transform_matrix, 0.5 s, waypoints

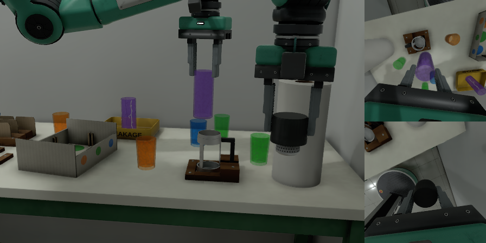R 482 -247 181, 0 0 -100, 50 -87 0, 53. L 583 54 229, 1 0 -100, -38 93 0, 46. Base. Camera -6 -561 326, 63 74 -25, 76 -65 1
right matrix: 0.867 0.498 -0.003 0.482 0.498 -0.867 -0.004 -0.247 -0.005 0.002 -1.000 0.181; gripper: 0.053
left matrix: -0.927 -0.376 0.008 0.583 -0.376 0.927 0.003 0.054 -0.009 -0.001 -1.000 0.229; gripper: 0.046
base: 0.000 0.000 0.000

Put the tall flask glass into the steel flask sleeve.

right matrix: 0.867 0.498 -0.003 0.482 0.498 -0.867 -0.006 -0.247 -0.005 0.004 -1.000 0.181; gripper: 0.045
left matrix: -0.926 -0.378 0.010 0.558 -0.378 0.926 0.004 0.005 -0.011 0.000 -1.000 0.215; gripper: 0.043
